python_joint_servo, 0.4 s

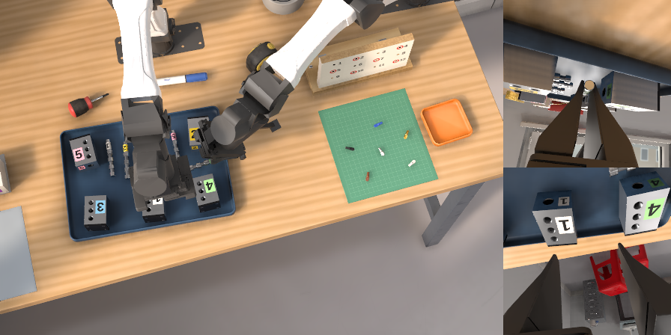R joints -6 14 93 53 87 -9, 435 -335 103, 34 2 -94, -6 100 0, 66. L joints 56 56 49 35 73 -20, 377 -227 39, 10 -68 -73, 99 15 0, 9. Camera 982 -221 1671, -33 4 -94, 20 98 -3
right.servo_j([-0.104, 0.241, 1.626, 0.928, 1.511, -0.149])
right.gripper.move(0.066)
left.servo_j([0.970, 0.973, 0.852, 0.618, 1.268, -0.344])
left.gripper.move(0.009)

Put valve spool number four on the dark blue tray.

right.servo_j([-0.107, 0.241, 1.626, 0.930, 1.507, -0.158])
left.servo_j([0.975, 1.028, 0.828, 0.590, 1.268, -0.340])
left.gripper.move(0.000)
